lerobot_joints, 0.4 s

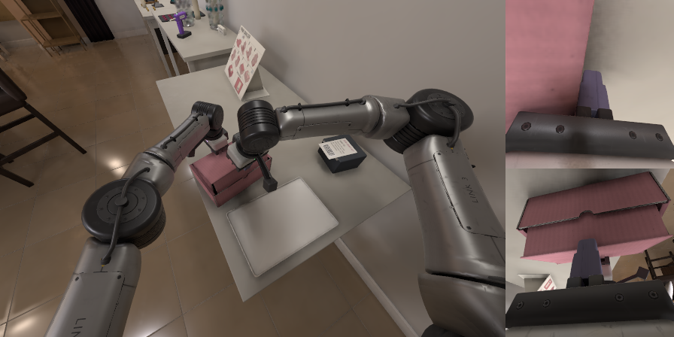R joints 101 38 -92 115 84 -82 61, 507 -113 155, 29 9 -95, -29 96 0, 0. L joints 91 -12 -107 30 106 -83 -32, 666 -62 44, -1 -1 -100, 96 30 -1, 0. Torso joints 175. Base. Head -22 55. Camera 229 -27 534, 54 -22 -81, -37 -93 0
{"right_j1.pos": 100.7, "right_j2.pos": 37.8, "right_j3.pos": -92.1, "right_j4.pos": 114.6, "right_j5.pos": 84.1, "right_j6.pos": -81.5, "right_j7.pos": 60.8, "right_grip.pos": 0, "left_j1.pos": 91.1, "left_j2.pos": -11.9, "left_j3.pos": -106.8, "left_j4.pos": 30.1, "left_j5.pos": 106.0, "left_j6.pos": -82.5, "left_j7.pos": -32.1, "left_grip.pos": 0, "t1.pos": 174.5, "forward.pos": 0.0, "left.pos": 0.0, "turn_left.pos": 0.0, "pan.pos": -22.0, "tilt.pos": 54.6}

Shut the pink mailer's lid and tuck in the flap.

{"right_j1.pos": 96.4, "right_j2.pos": 36.7, "right_j3.pos": -95.4, "right_j4.pos": 113.0, "right_j5.pos": 78.5, "right_j6.pos": -77.4, "right_j7.pos": 61.0, "right_grip.pos": 0, "left_j1.pos": 90.8, "left_j2.pos": -11.6, "left_j3.pos": -107.4, "left_j4.pos": 31.4, "left_j5.pos": 105.3, "left_j6.pos": -81.4, "left_j7.pos": -31.1, "left_grip.pos": 0, "t1.pos": 174.5, "forward.pos": 0.0, "left.pos": 0.0, "turn_left.pos": 0.0, "pan.pos": -22.0, "tilt.pos": 54.6}
